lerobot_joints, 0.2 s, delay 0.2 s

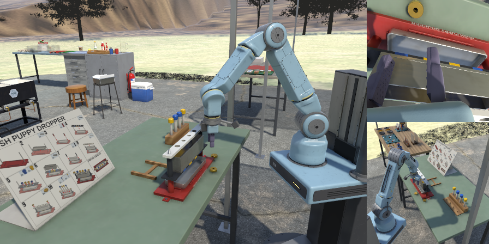R joints 15 25 22 114 -27 52 9, 504 17 139, -1 0 -100, 13 99 0, 44. Torso joints 515. Camera 798 1012 596, -17 -93 -33, -98 19 -2
{"j1.pos": 15.1, "j2.pos": 25.0, "j3.pos": 22.2, "j4.pos": 113.6, "j5.pos": -26.9, "j6.pos": 51.5, "j7.pos": 8.7, "grip.pos": 62, "t1.pos": 514.8}

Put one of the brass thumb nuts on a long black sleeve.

{"j1.pos": 10.5, "j2.pos": 31.5, "j3.pos": 16.3, "j4.pos": 120.2, "j5.pos": -25.6, "j6.pos": 35.8, "j7.pos": 26.7, "grip.pos": 62, "t1.pos": 514.5}
